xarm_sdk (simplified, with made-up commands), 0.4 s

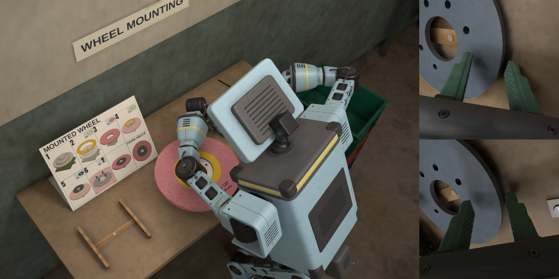R 431 -337 37, 21 45 -87, -38 -78 -50, 38. L 503 -187 35, -22 -45 -87, 38 78 -50, 39. Base. Camera -183 931 1733, 31 -49 -81, -79 -61 6
right.set_servo_cartesian([430.8, -336.9, 37.1, -150.1, 0.3, -25.8])
right.set_gripper_position(291)
left.set_servo_cartesian([502.8, -186.7, 35.2, -150.1, -0.3, 153.8])
left.set_gripper_position(301)
base.move(0.0, 0.0, 0.0)

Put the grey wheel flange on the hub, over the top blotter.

right.set_servo_cartesian([434.5, -329.0, 26.3, -150.1, 0.3, -25.9])
right.set_gripper_position(191)
left.set_servo_cartesian([499.5, -194.7, 26.3, -149.9, 0.3, 153.8])
left.set_gripper_position(196)
base.move(0.0, 0.1, 0.0)
